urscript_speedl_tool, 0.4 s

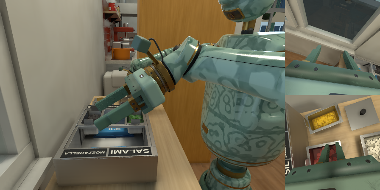R -127 390 1132, -47 88 -5, -11 0 99, 21. L -78 157 321, -85 50 -18, -21 -1 98, 72. Base. Camera 541, 1 34 94, 100 -2 0

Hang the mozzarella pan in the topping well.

speedl(in_tool([-0.087, 0.196, -0.011, 0.00, 0.08, 0.00]), a=5) # right
rq_move(207) # right
speedl(in_tool([0.000, 0.000, 0.000, 0.00, 0.00, 0.00]), a=5) # left
rq_move(89) # left
set_base([0.000, 0.000, 0.000])
